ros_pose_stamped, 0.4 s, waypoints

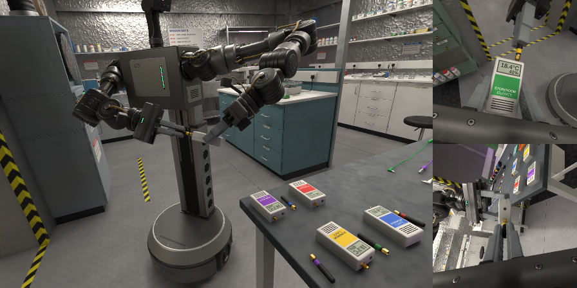R 430 367 1047, -25 93 -26, 59 -7 -81, 8. L 417 457 1032, 47 -65 -60, -88 -33 -33, 44. Camera 897 736 1223, -82 -45 -35, -45 89 -7
right_pose: {position: {x: 0.4305, y: 0.3672, z: 1.0475}, orientation: {x: -0.723, y: -0.325, z: -0.099, w: 0.601}}
right_gripper: {position: 0.0076}
left_pose: {position: {x: 0.4169, y: 0.4568, z: 1.0318}, orientation: {x: 0.690, y: -0.568, z: 0.434, w: 0.116}}
left_gripper: {position: 0.0443}

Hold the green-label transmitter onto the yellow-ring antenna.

right_pose: {position: {x: 0.4293, y: 0.3688, z: 1.0470}, orientation: {x: -0.738, y: -0.296, z: -0.075, w: 0.602}}
right_gripper: {position: 0.0000}
left_pose: {position: {x: 0.4173, y: 0.4546, z: 1.0319}, orientation: {x: 0.694, y: -0.564, z: 0.432, w: 0.116}}
left_gripper: {position: 0.0344}
